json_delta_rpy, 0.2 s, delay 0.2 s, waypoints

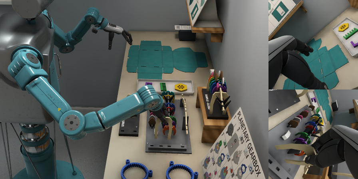R 606 -316 137, 42 -7 -91, 16 99 0, 0, tips 15 40 125, 21 55 125, 4 54 126. L 471 307 187, 20 0 -98, -98 0 -20, 96, tips 15 12 123, 21 -106 124, 4 -106 125. Base. Camera 360 -1424 1013, 9 84 -54, 99 -11 0

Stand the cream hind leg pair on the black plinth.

{"right": {"position": {"x": -88.2, "y": 59.3, "z": 2.9}, "rotation": {"roll": -0.2, "pitch": -0.2, "yaw": 0.1}, "thumb": {"thumb_x": 1.0, "thumb_y": 12.5, "thumb_z": -5.0}, "index": {"index_x": -0.3, "index_y": -6.2, "index_z": -1.9}, "middle": {"middle_x": 0.5, "middle_y": -4.7, "middle_z": -2.5}}, "left": {"position": {"x": -0.5, "y": 0.1, "z": -0.4}, "rotation": {"roll": 0.1, "pitch": 0.0, "yaw": 0.0}}, "base": {"forward": 0.7, "left": -0.1, "turn_left": 0.0}}
